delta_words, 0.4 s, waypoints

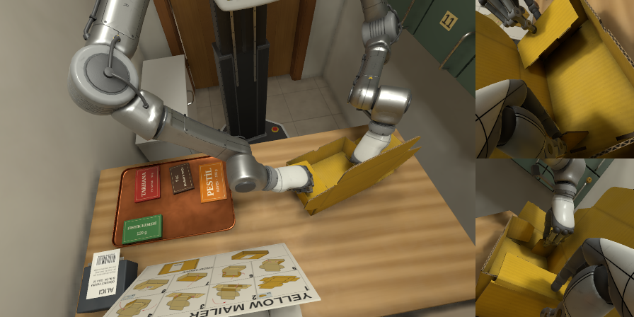R 143 663 302, 32 95 4, 94 -32 12, 14, tips 15 31 134, 16 74 136, 7 47 80, -11 44 71. L 364 690 369, 36 93 -10, 70 -20 69, 0, tips 17 -42 133, 18 -55 135, 7 -48 68, -11 -47 60. Base. Camera 751, -6 85 52, 100 7 0

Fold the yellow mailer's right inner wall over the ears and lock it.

R right 0 tipaway 0 close 5t500500500i501489498m500500500r500500500 L right 0 tipaway 0t503465481i506528485m500500500r500500500 B500500500
